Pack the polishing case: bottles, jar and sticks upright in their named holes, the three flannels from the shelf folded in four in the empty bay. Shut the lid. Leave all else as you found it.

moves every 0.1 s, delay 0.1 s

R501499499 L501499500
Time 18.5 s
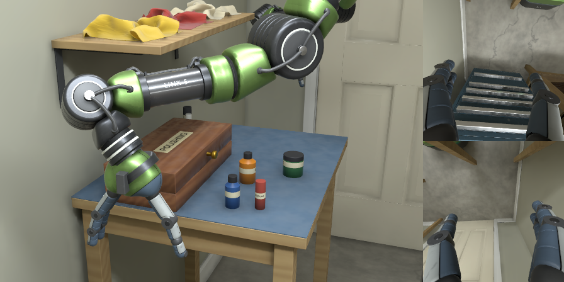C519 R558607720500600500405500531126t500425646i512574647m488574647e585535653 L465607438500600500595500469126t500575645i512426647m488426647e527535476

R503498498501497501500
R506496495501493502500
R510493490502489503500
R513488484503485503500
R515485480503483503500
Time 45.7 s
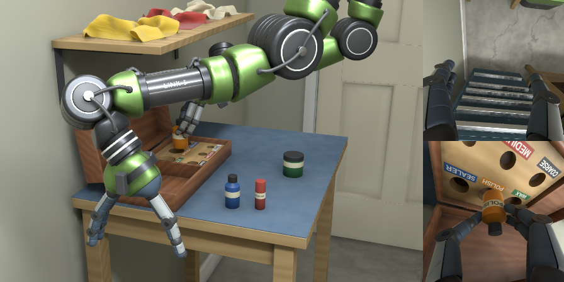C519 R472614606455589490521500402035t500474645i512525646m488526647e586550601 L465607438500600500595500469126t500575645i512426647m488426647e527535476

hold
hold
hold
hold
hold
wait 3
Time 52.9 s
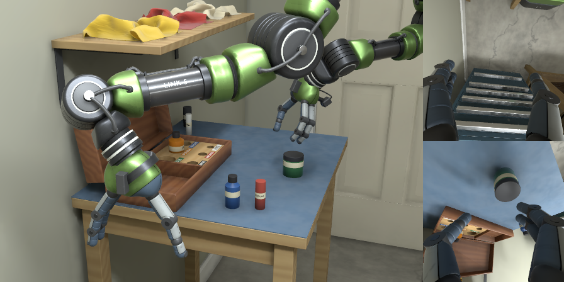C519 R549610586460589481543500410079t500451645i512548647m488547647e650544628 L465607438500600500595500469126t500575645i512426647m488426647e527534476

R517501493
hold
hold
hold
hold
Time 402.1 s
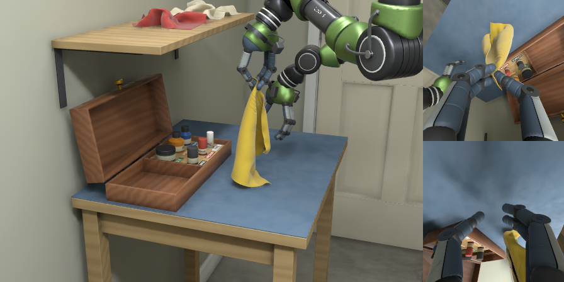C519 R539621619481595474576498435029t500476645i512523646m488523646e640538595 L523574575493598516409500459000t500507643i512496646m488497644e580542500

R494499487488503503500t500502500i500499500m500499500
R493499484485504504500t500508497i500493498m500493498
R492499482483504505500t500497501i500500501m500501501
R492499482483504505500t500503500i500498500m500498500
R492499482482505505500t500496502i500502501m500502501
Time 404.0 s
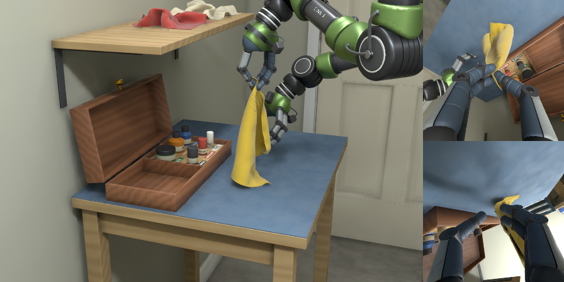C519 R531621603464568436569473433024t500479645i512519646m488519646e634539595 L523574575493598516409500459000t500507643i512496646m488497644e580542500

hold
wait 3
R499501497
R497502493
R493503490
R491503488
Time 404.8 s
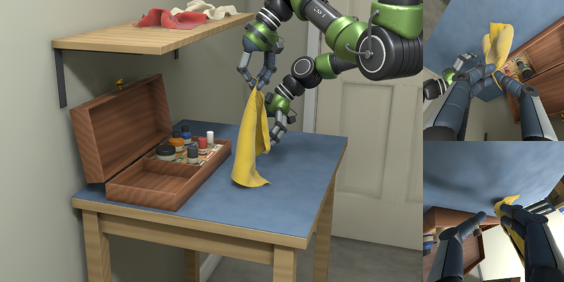C519 R530621601464568436569473433024t500479645i512519646m488519646e634540596 L523574575493598516409500459000t500507643i512496646m488497644e580542500

R490503486
R490503485
R490502485
R490502486
R490501487
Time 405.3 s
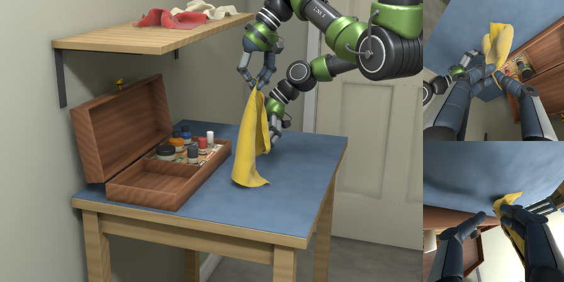C519 R526623595464568436569474433024t500479645i512519646m488519646e632540599 L522574575493598516409500459000t500507643i512496646m488497644e580542500

R491500487
R493499489
R495499491
R497499495
hold
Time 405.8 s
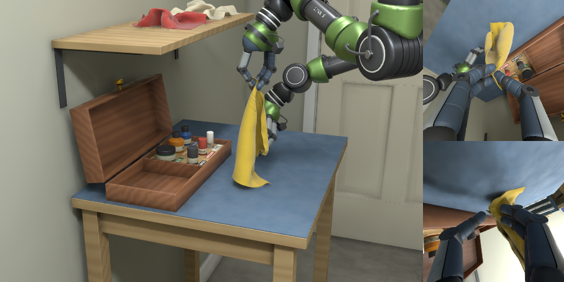C519 R522623591464568436569474433024t500479645i512519646m488519646e630541601 L522574575493599516409500459000t500507643i512496646m488497644e580542500

hold
hold
hold
hold
hold
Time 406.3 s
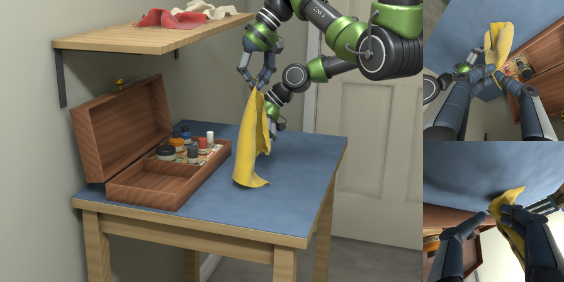C519 R522623591464568436569474433024t500479645i512519646m488519646e630541601 L522574575493598516409500459000t500507643i512496646m488497644e580542500

hold
hold
hold
hold
hold
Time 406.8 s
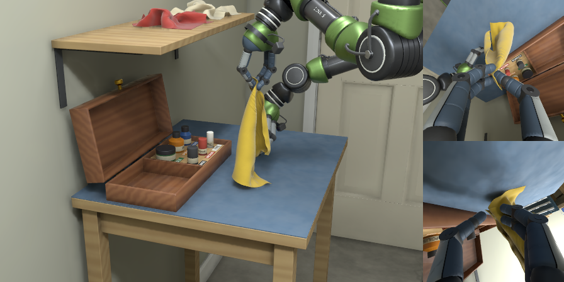C519 R522623591464568436569474433024t500479645i512519646m488519646e630541601 L522574575493598516409500459000t500507643i512496646m488497644e580542500

hold
R502499502 L501498499503500501500
R504497504 L502497498506500502500
R505495507 L502496497509500504500
R507493509 L502495496511500505500
R507493510 L501495496513500505500
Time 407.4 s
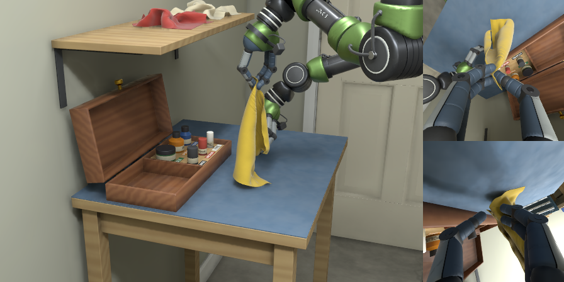C519 R523622592464568436569473433024t500479645i512519646m488519646e631540600 L523573575490597523409500459000t500507643i512496646m488497644e582542494

R508493510 L501494496513500505500
R507493510 L501494497513500506500
R507493511 L501494497513500506500
R507493511 L501495496513500506500
R507493511 L501495496513500506500
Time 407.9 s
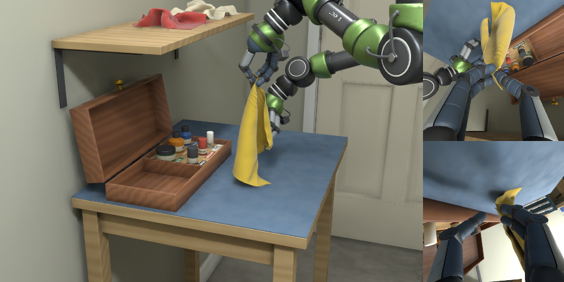C519 R526619597464568436569473433024t500479645i512519646m488519646e633540598 L522571574482590540409500459000t500507643i512496646m488497644e588540484

R507493511 L501495496513500506500
R508494511 L501494497513500506500
R508493511 L501494497513500505500
R507493511 L501495497513500505500
R507494510 L501496497512500505500
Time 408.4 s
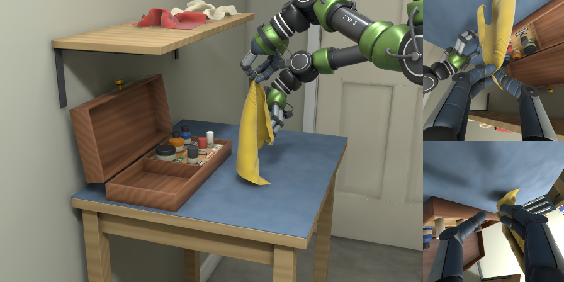C519 R529616602464568436569474433024t500479645i512519646m488519646e634539595 L522568573475578557409500459000t500507643i512496646m488497644e594537474

R506494509 L501496497511500505500
R505495508 L501496498509501504500
R504496506 L501497498507501503500
L501498499505500502500
hold
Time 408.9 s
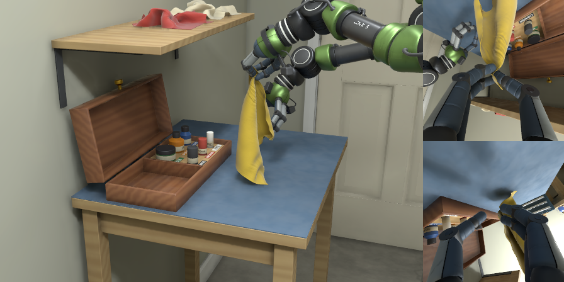C519 R531614606464568436569474433024t500479645i512519646m488519646e635539593 L522566573471568567408500460000t500507643i512496646m488497644e598535468

hold
hold
hold
hold
hold
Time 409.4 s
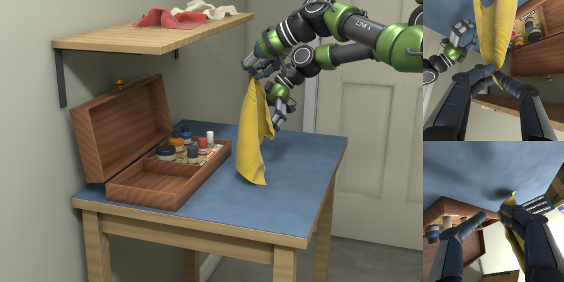C519 R531614606464568436569474433024t500479645i512519646m488519646e635539593 L522566573470567568409501459000t500507643i512496646m488497644e598535467

hold
hold
hold
hold
hold
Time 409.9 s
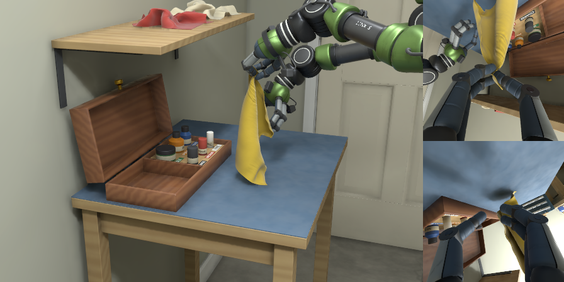C519 R531614606464568436569474433024t500479645i512519646m488519646e635539593 L522566573470567568409501459000t500507643i512496646m488497644e598535468

hold
hold
hold
hold
hold
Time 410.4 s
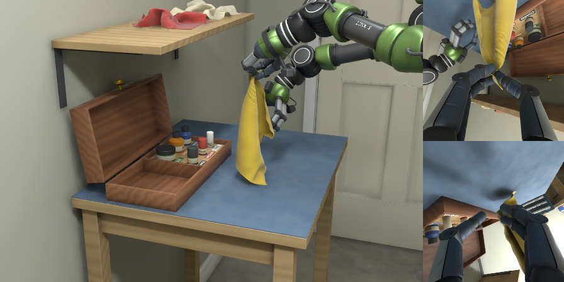C519 R531614606464568436569474433024t500479645i512519646m488519646e635539593 L522566573470567568409501459000t500507643i512496646m488497644e598535468

hold
R498497494
R496495488
R494493484
R494493483
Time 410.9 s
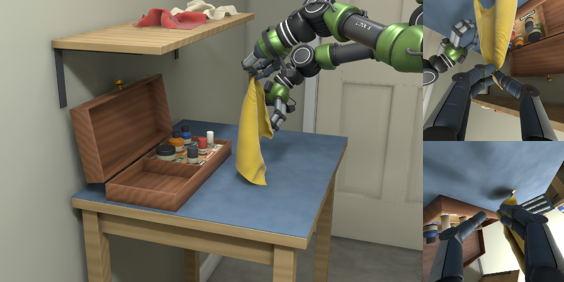C519 R530613604464568436569474433024t500479645i512519646m488519646e636539594 L522566573470567568409501459000t500507643i512496646m488497644e598535468

R495495488
R498497494
hold
hold
hold
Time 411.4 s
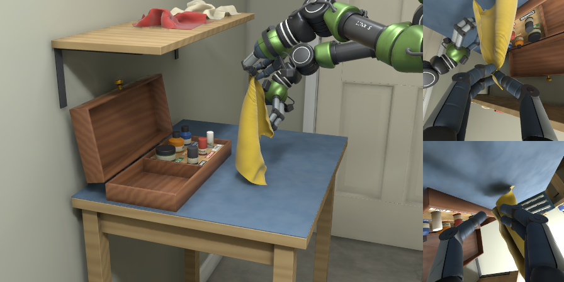C519 R528611600464568436569474433024t500479645i512519646m488519646e637539595 L522566573470567568409501459000t500507643i512496646m488497644e598535468

hold
hold
hold
hold
hold
R498500497
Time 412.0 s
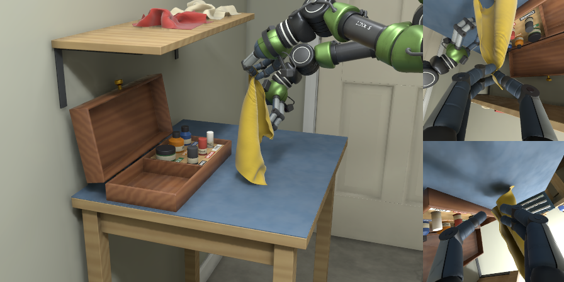C519 R529611600464568436569474433024t500479645i512519646m488519646e637539595 L522566573470567568409501459000t500507643i512496646m488497644e598535468

R495500494
R492500491
R491500490
R491501489
R491501490
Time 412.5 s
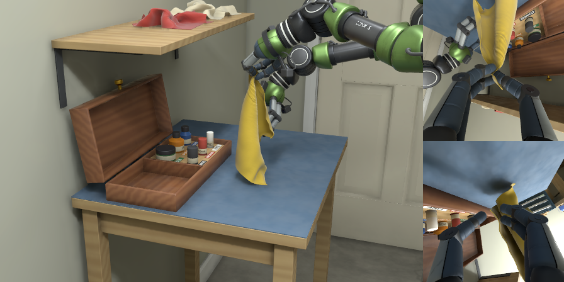C519 R525612596464568436569474433024t500479645i512519646m488519646e635539598 L522566573470567568409501459000t500507643i512496646m488497644e598535468

R492501491
R494501494
R497500496
hold
hold
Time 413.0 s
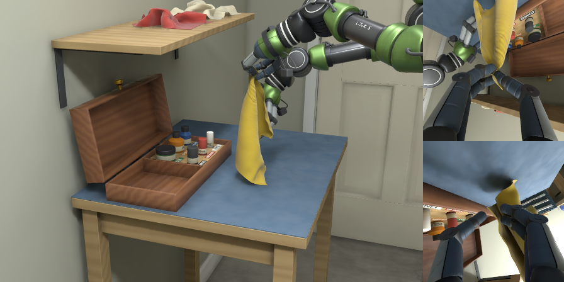C519 R523612594464568436569474433024t500479645i512519646m488519646e634540599 L522566573470567568409501459000t500507643i512496646m488497644e598535468

hold
hold
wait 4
R502498502t500502500i500499500m500499500
R503496503t500505500i500496500m500496500
R503496503
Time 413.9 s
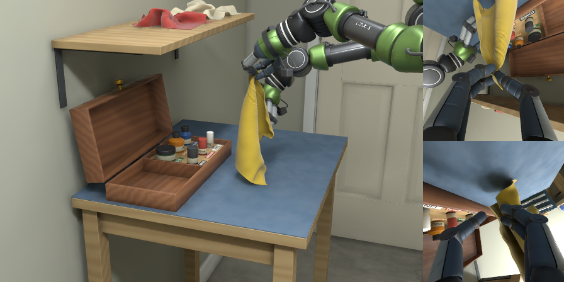C519 R523612594464568436569474433022t500480645i512519646m488519646e634540599 L522566573470567568409501459000t500507643i512496646m488497644e598535468

R502497502t500505500i500496500m500496500
Rt500505500i500496500m500496500
Rt500505500i500496500m500496500
Rt500505500i500496500m500496500
Rt500505500i500496500m500496500
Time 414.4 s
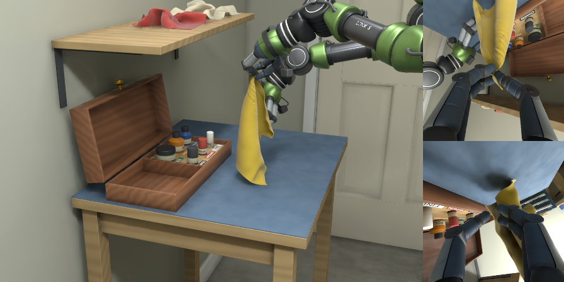C519 R524611595464568436569474433008t500488645i512513646m488513646e635540598 L522566573470567568409501459000t500507643i512496646m488497644e598535468

Rt500505500i500496500m500496500
Rt500505500i500496500m500496500
Rt500505500i500496500m500496500
Rt500505500i500496500m500496500
Rt500505500i500495500m500495500
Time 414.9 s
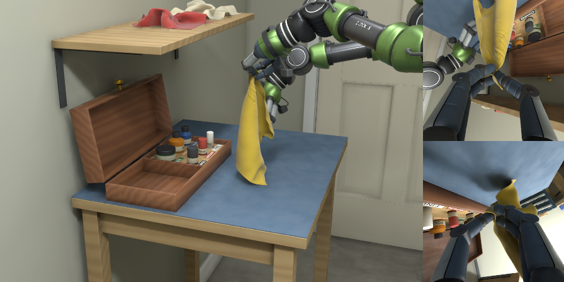C519 R524611595464568436569474433000t500494646i512508647m488509647e635540598 L522566573470567568409501459000t500507643i512496646m488497644e598535468

Ri500494500m500494500
Rt500502499i500493499m500493499
Rt500506497i500495498m500495498
Rt500518491i500487494m500487494
Rt500528484i500480489m500480489
Rt500532479i500476486m500476486
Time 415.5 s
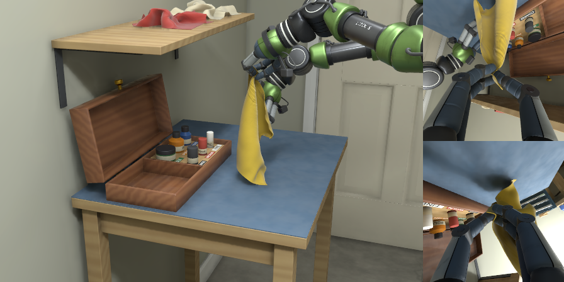C519 R524611595464568436569474433000t500495647i512506648m488506648e635540598 L522566573470567568409501459000t500507643i512496646m488497644e598535468

Rt500530480
hold
Ri500478488
hold
hold
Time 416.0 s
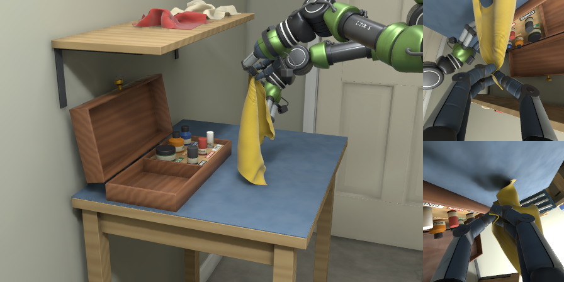C519 R524611595464568436569474433000t500497646i512505647m488506647e635540598 L522566573470567568409501459000t500507643i512496646m488497644e598535468

R500496500503498500500 L502500498499500500500
R499493500506496499500 L503501497
R498488501510495499500 L505502495498500500500
R498485502512494499500 L507502494498500500500
R498484502513493499500 L508502493497500500500
